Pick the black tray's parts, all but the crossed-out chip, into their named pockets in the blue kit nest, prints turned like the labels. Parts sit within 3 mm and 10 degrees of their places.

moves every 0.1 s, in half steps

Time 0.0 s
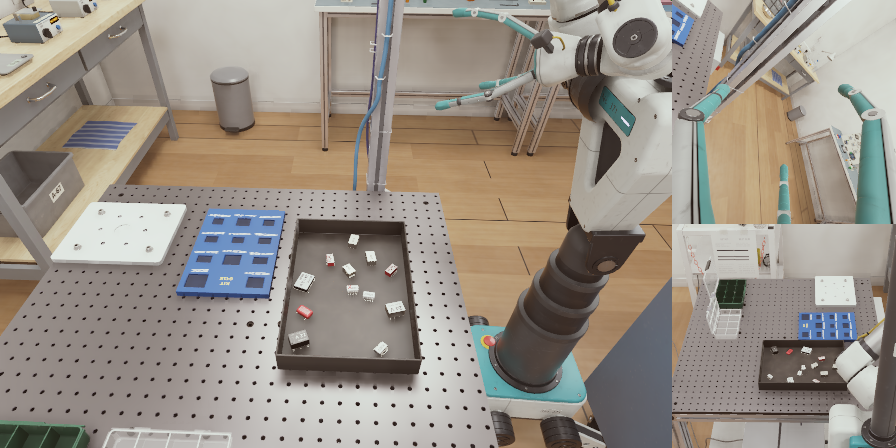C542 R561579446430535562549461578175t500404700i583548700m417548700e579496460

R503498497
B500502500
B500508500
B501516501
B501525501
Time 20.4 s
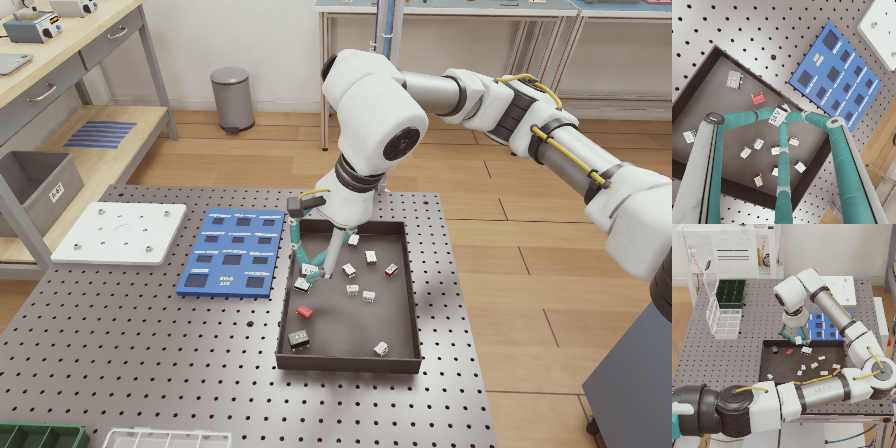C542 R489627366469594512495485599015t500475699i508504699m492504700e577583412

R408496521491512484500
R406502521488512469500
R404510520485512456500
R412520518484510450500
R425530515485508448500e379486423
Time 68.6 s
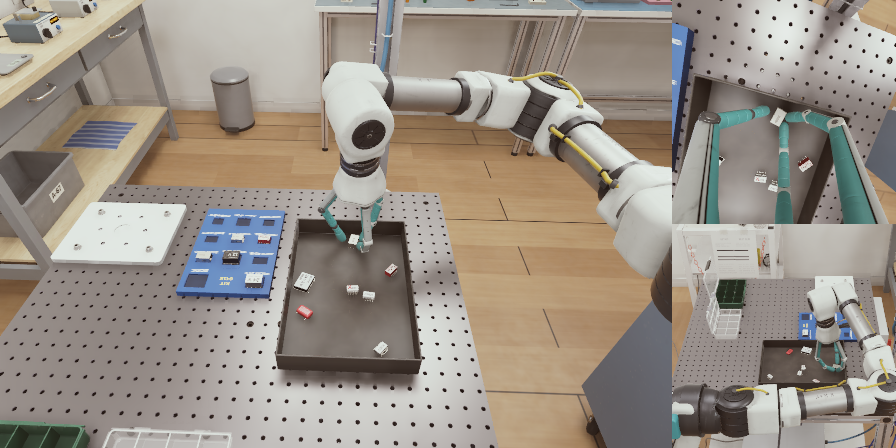C542 R513642394505598519596500472020t500469700i508504700m492504699e590584415

Rt500503500
Rt500503500
Rt500503500
Rt500503500
Rt500503500
Rt500504500
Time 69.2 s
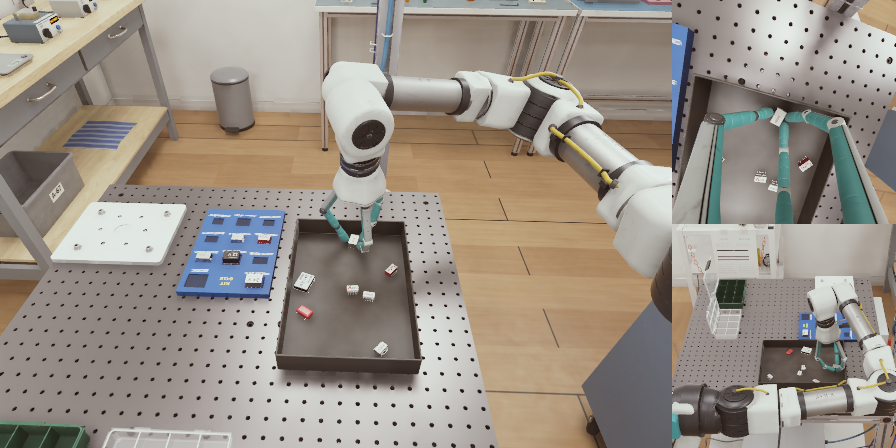C542 R513642394505598519596500472016t500474700i508504700m492504699e590584415

hold
Rt500504500
Rt500504499
Rt500505499
Rt500505499m501499501
R503492497i499498499
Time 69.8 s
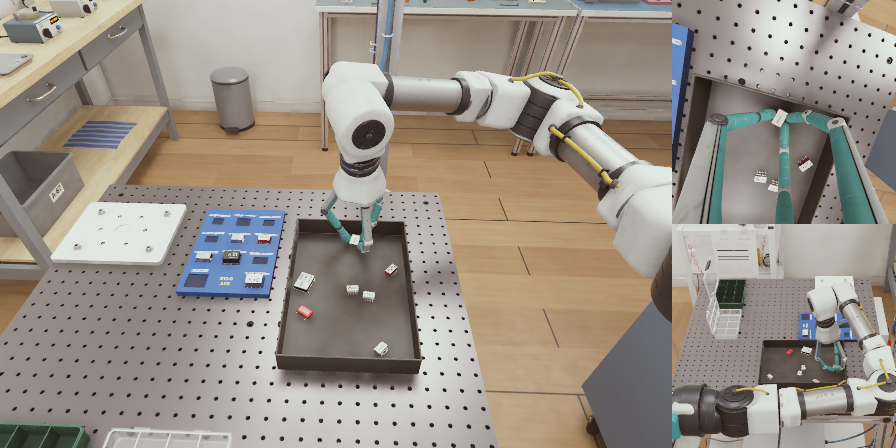C542 R513642394505598519596500472014t500479700i508506700m492506700e590584415

R503484497i499497499m501497500
R501468496501502506500i499496499m501496499
R497454495503506515500i499496499m500496499
R486444489505516534500
R473446484506528550500
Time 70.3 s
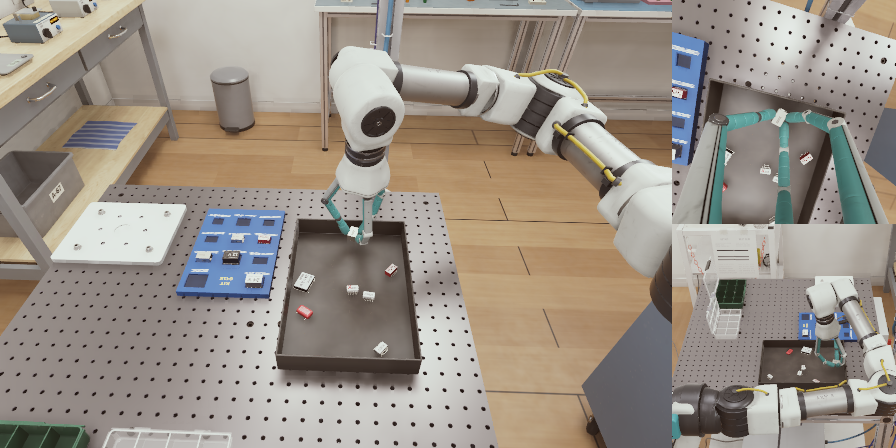C542 R512636393500598519595506470013t500479700i508505699m492505700e592582415

R456460478500542559500
R442476473494550558500
R430490473484556546500
R422496471479558532500
R420496473473560521500e436500494
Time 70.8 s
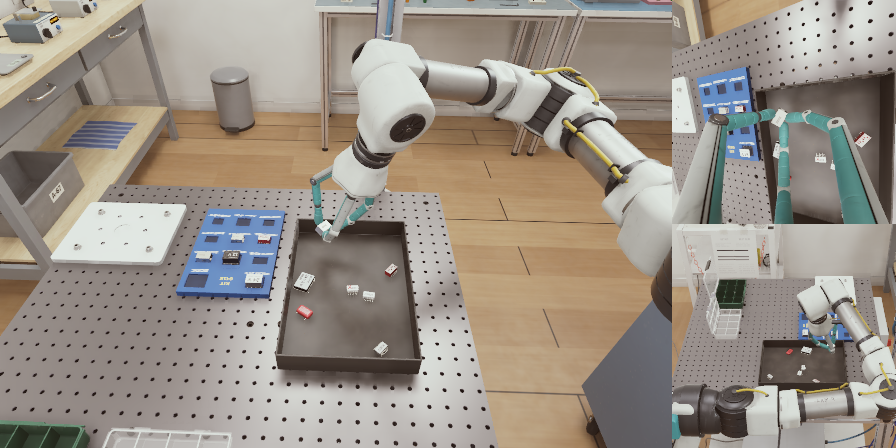C542 R496630388469593522567537436013t500479700i507505699m492504700e594582416

R420496475471562512500
R420494475471562504500
R418496474470562496500
R413500475470564479500
R413504477469564465500
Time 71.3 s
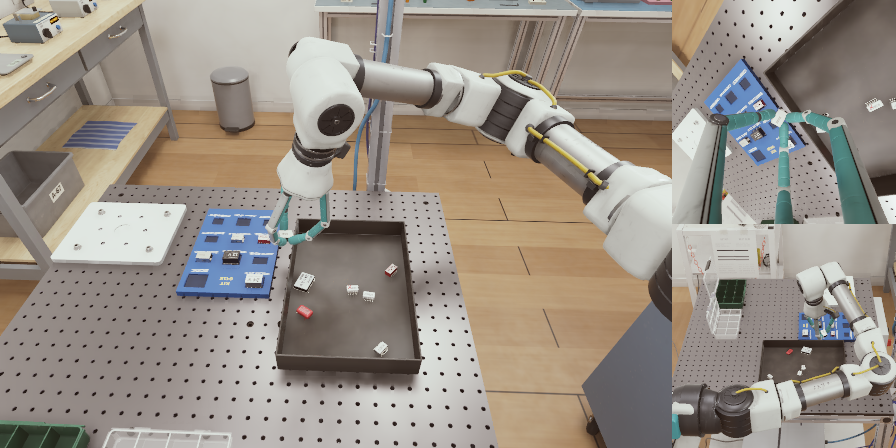C542 R479630383478597514528520406013t500479700i507505699m492504700e571582411

R418512480474558451500
R432520483479548444500
R454526486486534452500e380490419
R473526490491520467500e424490443
R490522498497510483500e464492470
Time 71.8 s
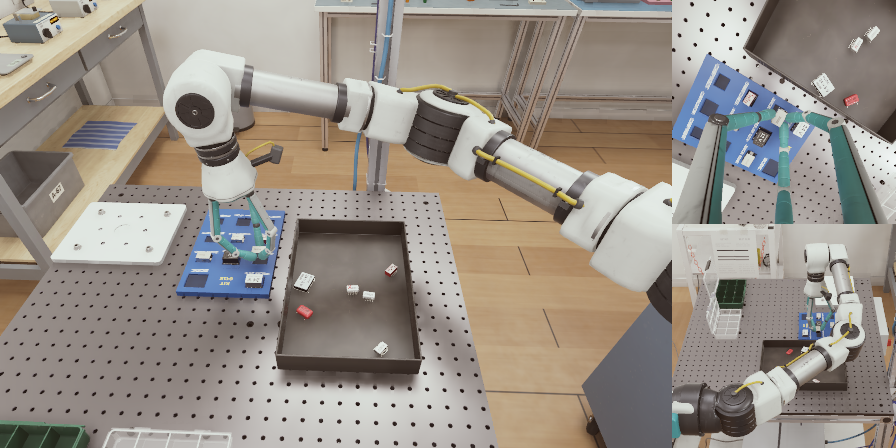C542 R467635379517599500498500400013t500479700i507505699m492504700e542581394

R500514500e486498489
R502508498e498500498
R502502498502500502500
hold
hold
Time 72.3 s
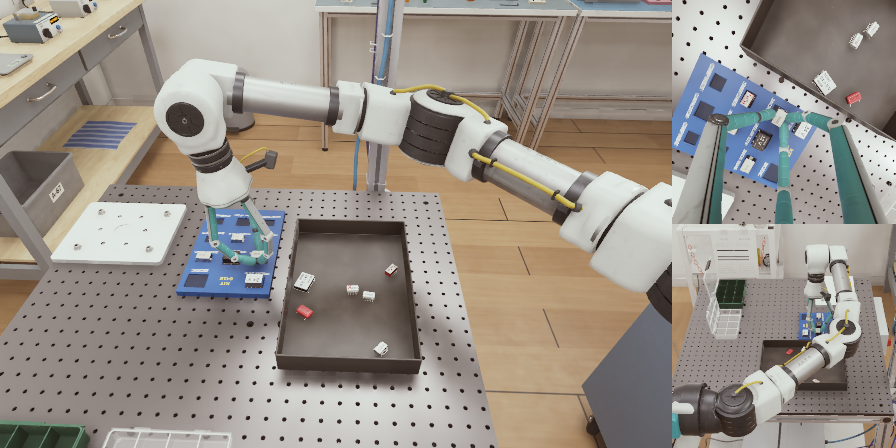C542 R467637379519598500496500400013t500479700i507505699m492504700e540580393

hold
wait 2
R502500502
R503502507500498500500
R503506505
R502508500
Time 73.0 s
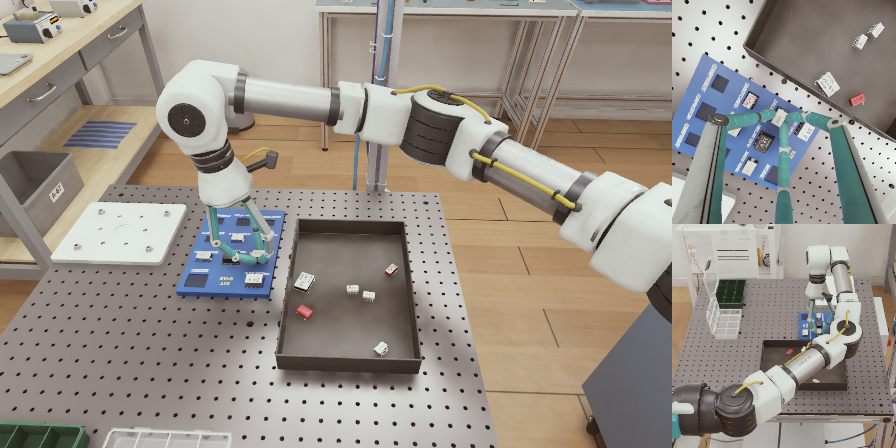C542 R467638380519598500497500400013t500479700i507505699m492504700e541581393

R502508498
R502506498
R502504498
hold
hold
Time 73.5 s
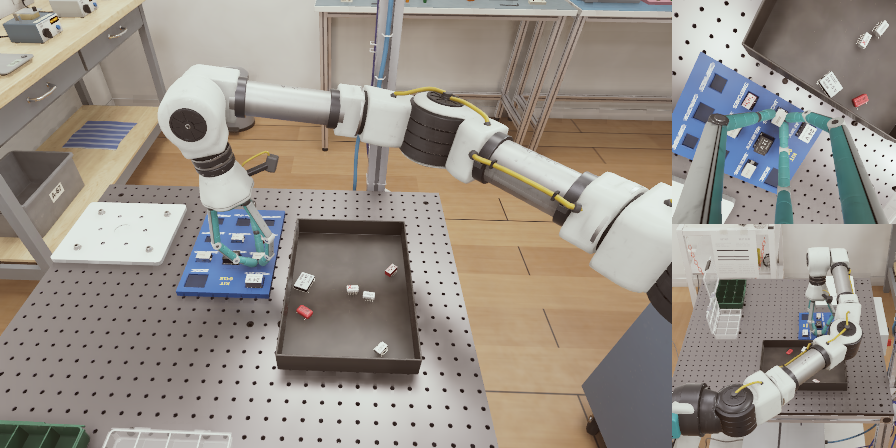C542 R467640380519598500497500400013t500479700i507505699m492504700e541581393

Rt500498499i502501499m498501500
hold
hold
Rt500497500i503502501m497502500
Rt500496501m497502501
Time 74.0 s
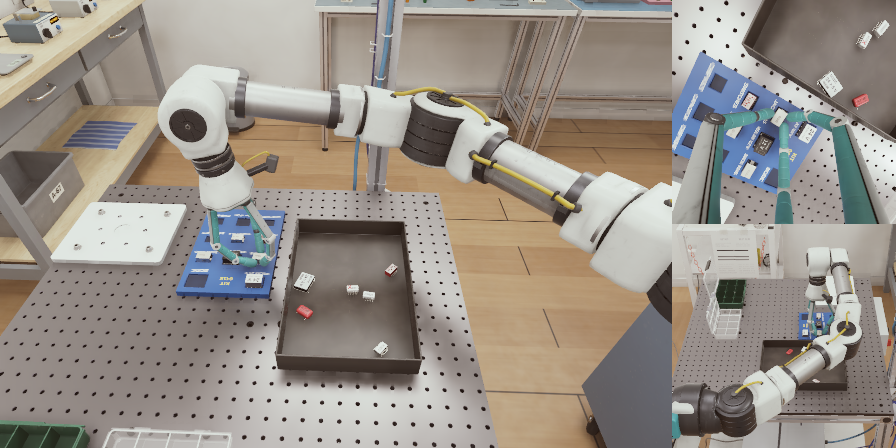C542 R467640380519598500497500400018t500475699i510506699m491505699e541581393

Rt500495501m496502502
Rt500496500m497501501
Rt500497500
Rm497501501
Rm498501501
Rm499501501
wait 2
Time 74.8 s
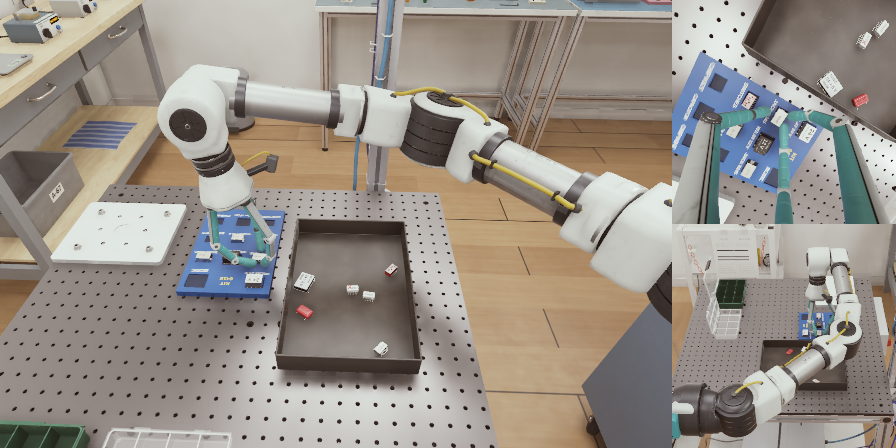C542 R467640380519598500497500400023t500470700i511507699m491505699e541581393

R503488497
R503474497
R507456495501496506500
R511440494504490517500
R527434489511474535500t500501499e569470550
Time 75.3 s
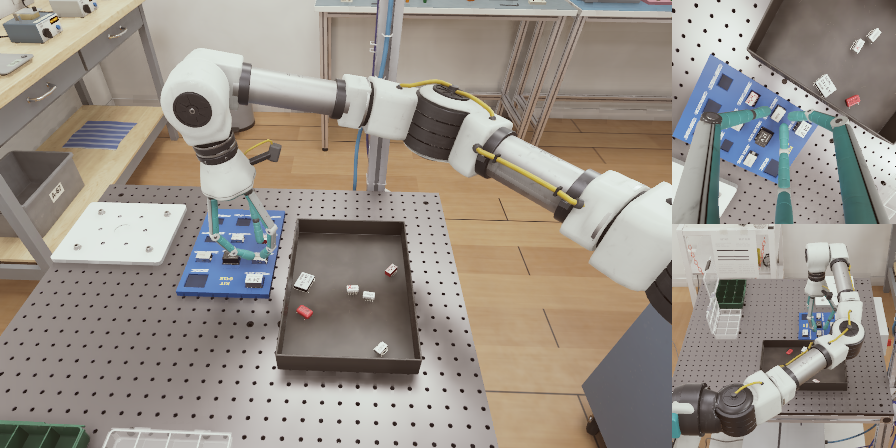C542 R467634380516599501500501400024t500470700i511507699m490506700e543579394

R541436482516456550500m499501499e606474570
R557448473523436556500t500501500
R566466469527422555500
R567484465535414548500
R569494464542412542500
